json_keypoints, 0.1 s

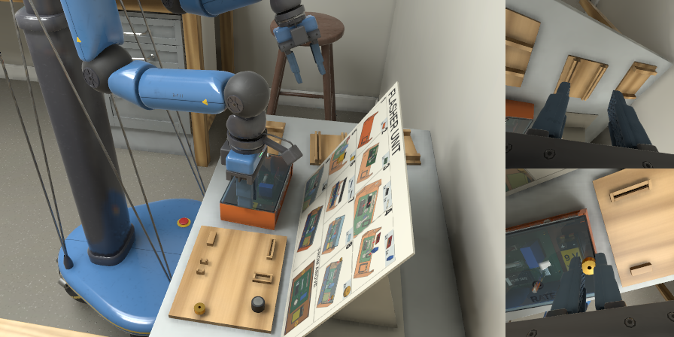R 407 -344 69, 0 0 -100, -13 -99 0, 16. L 489 18 154, 39 -19 -90, 89 32 32, 46. Base. Camera 541 -1037 695, -14 77 -62, 98 18 0
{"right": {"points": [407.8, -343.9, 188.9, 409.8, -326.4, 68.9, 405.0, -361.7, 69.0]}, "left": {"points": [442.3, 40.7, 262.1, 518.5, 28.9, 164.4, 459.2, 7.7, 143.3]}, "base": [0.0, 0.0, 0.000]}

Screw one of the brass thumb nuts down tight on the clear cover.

{"right": {"points": [408.0, -343.8, 188.6, 410.7, -321.0, 68.6, 404.5, -367.1, 68.7]}, "left": {"points": [442.4, 40.6, 262.0, 518.6, 28.8, 164.2, 459.3, 7.6, 143.1]}, "base": [0.0, 0.1, 0.000]}
